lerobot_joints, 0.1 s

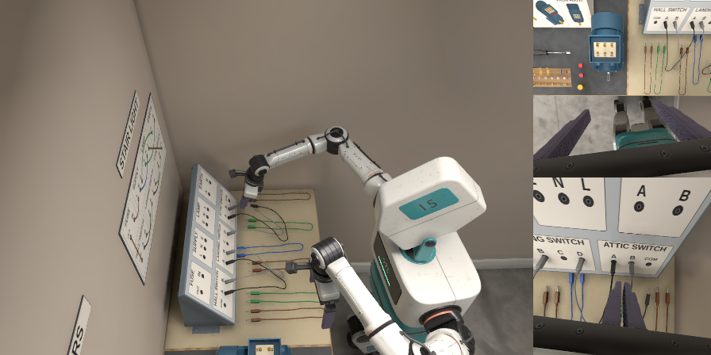R joints 95 75 -100 87 83 -70 27, 520 -512 946, 28 -9 -96, -23 -97 2, 5. L joints 139 23 -100 93 -45 98 -111, 366 75 1229, 0 0 -100, 0 -100 0, 128. Torso joints 388. Base. Camera 580 608 2427, -9 -64 -76, -99 17 -2
{"right_j1.pos": 95.4, "right_j2.pos": 74.6, "right_j3.pos": -100.2, "right_j4.pos": 87.3, "right_j5.pos": 82.8, "right_j6.pos": -70.5, "right_j7.pos": 27.3, "right_grip.pos": 4, "left_j1.pos": 138.5, "left_j2.pos": 23.1, "left_j3.pos": -99.8, "left_j4.pos": 92.6, "left_j5.pos": -45.2, "left_j6.pos": 98.3, "left_j7.pos": -111.0, "left_grip.pos": 100, "t1.pos": 388.2, "forward.pos": 0.0, "left.pos": 0.0, "turn_left.pos": 0.0}

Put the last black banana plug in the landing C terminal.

{"right_j1.pos": 94.0, "right_j2.pos": 88.7, "right_j3.pos": -100.5, "right_j4.pos": 104.3, "right_j5.pos": 70.4, "right_j6.pos": -63.2, "right_j7.pos": 40.3, "right_grip.pos": 0, "left_j1.pos": 138.6, "left_j2.pos": 23.1, "left_j3.pos": -99.8, "left_j4.pos": 92.6, "left_j5.pos": -45.2, "left_j6.pos": 98.3, "left_j7.pos": -110.9, "left_grip.pos": 100, "t1.pos": 388.2, "forward.pos": 0.1, "left.pos": 0.0, "turn_left.pos": 0.0}
